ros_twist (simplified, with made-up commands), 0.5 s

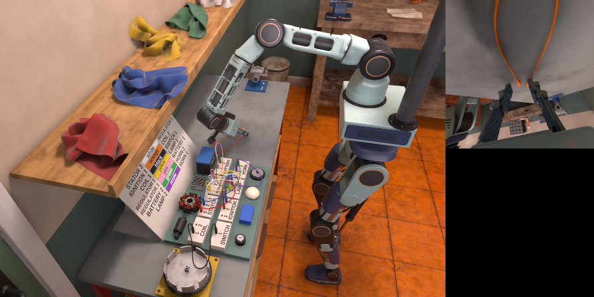R 481 2 828, -28 -66 -70, 92 -39 0, 42. Base. Camera 244 1104 1721, 21 -72 -66, -97 -25 -3

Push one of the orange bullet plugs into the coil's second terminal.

twist: {linear: {x: -0.003, y: -0.004, z: -0.009}, angular: {x: -0.01, y: 0.01, z: 0.03}}
gripper: {position: 0.018}
cmd_vel: {linear: {x: 0.000, y: 0.000}, angular: {z: 0.000}}
